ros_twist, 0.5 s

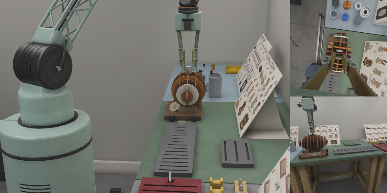R 721 -433 220, 1 0 -100, -1 -100 0, 31. Base. Camera -1321 -517 700, 95 13 -29, 13 -99 -3

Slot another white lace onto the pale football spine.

twist: {linear: {x: 0.000, y: 0.000, z: -0.028}, angular: {x: 0.00, y: 0.00, z: 0.00}}
gripper: {position: 0.000}
cmd_vel: {linear: {x: 0.000, y: 0.000}, angular: {z: 0.000}}
